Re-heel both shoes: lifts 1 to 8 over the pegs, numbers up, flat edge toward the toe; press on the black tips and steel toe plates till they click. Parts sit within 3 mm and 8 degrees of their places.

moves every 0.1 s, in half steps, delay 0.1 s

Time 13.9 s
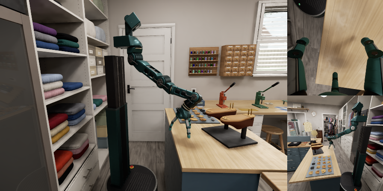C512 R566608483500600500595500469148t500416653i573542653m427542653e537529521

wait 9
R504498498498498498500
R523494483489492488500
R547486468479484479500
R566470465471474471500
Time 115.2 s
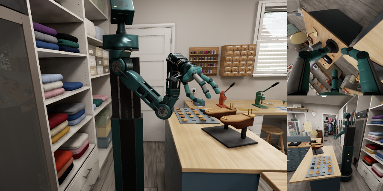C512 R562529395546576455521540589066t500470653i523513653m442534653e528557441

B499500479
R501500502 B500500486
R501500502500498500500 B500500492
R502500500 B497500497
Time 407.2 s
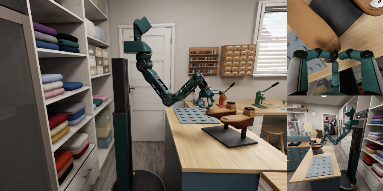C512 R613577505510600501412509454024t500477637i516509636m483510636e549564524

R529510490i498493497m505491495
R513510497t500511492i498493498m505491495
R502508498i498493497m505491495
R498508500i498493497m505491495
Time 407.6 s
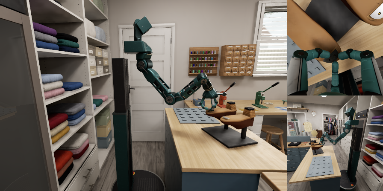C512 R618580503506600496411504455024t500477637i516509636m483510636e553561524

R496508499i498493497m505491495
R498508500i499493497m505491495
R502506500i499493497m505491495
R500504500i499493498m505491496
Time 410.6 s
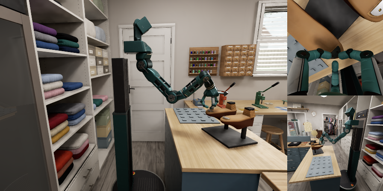C512 R619577505500600500409500459019t500481637i515509636m485509637e556558524

R498504500500500500500t500504500i496497500m505497500
R498504500t500505500i496497500m505497500
R500504500t500505500i496497500m505497500
R502506500t500505500i496497500m505497500
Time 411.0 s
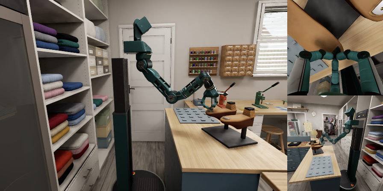C512 R618578505500600500409500460008t500486637i511506637m491505637e556559524

Rt500505500i495497500m505497500
R500504500t500505500i495497500
R500506500t500505499
R500512500t500502498i496498497m504498497
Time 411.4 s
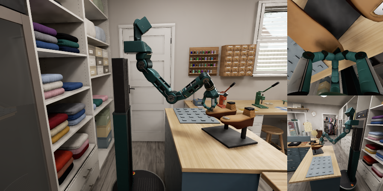C512 R619579505500600500409500460000t500491638i507504638m493504638e555559524

R500516500t500503497i495497496m506497496
R500518500
R500524500t500503498
R500530500
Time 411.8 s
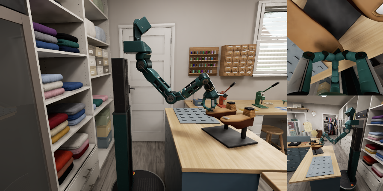C512 R618580505501600500409501459000t500492637i508504637m493504637e555560525

R500534500
R500542500
R502548500
R502554500m505497499
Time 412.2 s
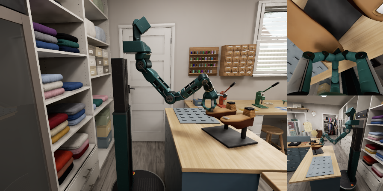C512 R618581505503600499409502459000t500493635i507504636m494504635e554560525

R502560500
Rt500501501m505497500
R502560500m504497500
R513508495500500502500
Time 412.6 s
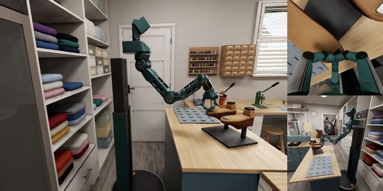C512 R618581505503600499409503460000t500493634i507504635m494504634e554561525

Rt500499502i497499501m501499501
Rt500497502i501500501m498501501
R502512500t500496501i502501500m497502501
Ri503502500m497502501
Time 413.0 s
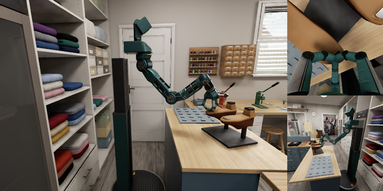C512 R620581504502600498409502459000t500492635i506504636m493504635e555560525

R502510500502500500500i503502501m496502502
R502506498
R502504498t500499502
R500502500t500498502
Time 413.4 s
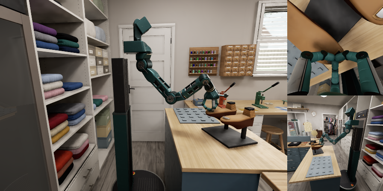C512 R620581504503600499409502459002t500490635i508505635m492505635e554560525

R498490502500500502500t500502499i496498498m503498498
R495470503501500504500t500507495i490494493m509495493
R493454503t500509493i488493490m512493490
R493450503502500502500t500499502i502501502m499501502
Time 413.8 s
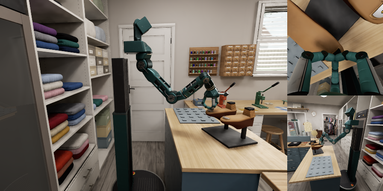C512 R620577505501600499409501459000t500492634i506503634m493504634e556559524

R494466501
Rm498501502
R500498500500500502500
hold
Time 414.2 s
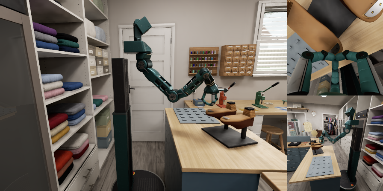C512 R618571505500600500409500459003t500490636i509505636m491505636e558556523

R500500502t500499500m499501500
R490502520500498498500t500493500i506503500m494503500
R476502546500492492500t500488500i510506500m490506500
R463504570497486485500t500484500i514508500m486508500
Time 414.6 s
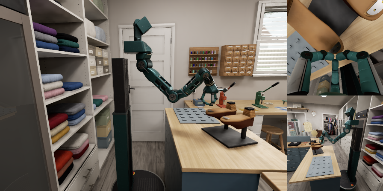C512 R617571507501600500409501458009t500487637i511506637m489506636e558557523

R456504585494480480500t500483501i516509501m484509502
R452504592494478478500t500484506i517510509m483510509
R452504592495476476500t500484515i517510516m483510516
R453504590495474476500t500483513i516509513m484509513
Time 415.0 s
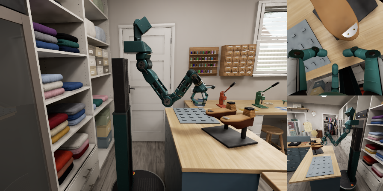C512 R610572523514599497416510447045t500469638i527515639m473515639e549568533

R453504590496476479500t500484509i514508508m486508508
R456504583497480483500i509505502
R462504574497484487500
R476504548500492492500t500497500
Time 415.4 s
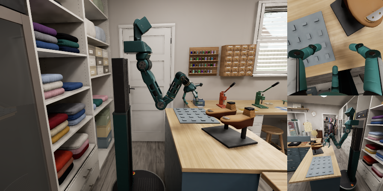C512 R599573543531595497429521432087t500449653i545526653m455526653e536577543

Rt500498500
R500502502
hold
R502500498500498500500
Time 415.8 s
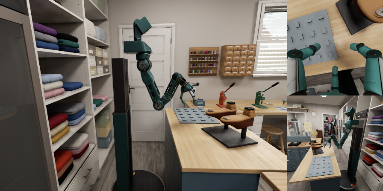C512 R597573548534594498431523431090t500447653i546527652m454527653e532579546

hold
hold
hold
hold
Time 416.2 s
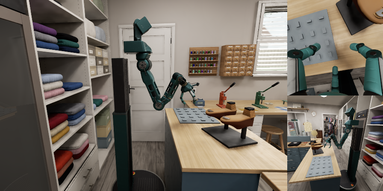C512 R598573548534594498432523430090t500446653i546527652m454527653e532579546

hold
R500500500
hold
hold
hold
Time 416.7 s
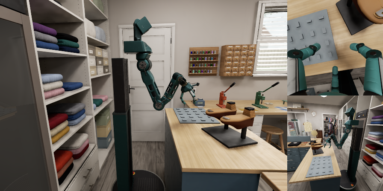C512 R598573547534594498432523430090t500446653i546527652m454527653e532579546

hold
hold
hold
hold
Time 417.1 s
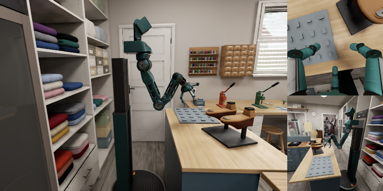C512 R598573548534594498432523430090t500446653i546527652m454527653e532579546

done
